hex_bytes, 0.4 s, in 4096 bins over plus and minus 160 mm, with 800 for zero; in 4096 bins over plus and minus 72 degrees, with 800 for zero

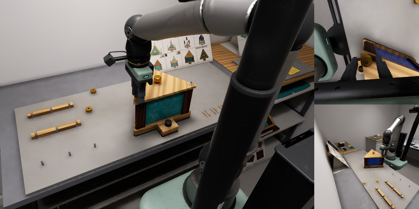R -35 470 619, 0 100 0, -44 0 90, 40. Base. Camera 660, 4 63 77, 100 -6 0

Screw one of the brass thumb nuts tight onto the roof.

8008078017FD7F3255A3F800800800
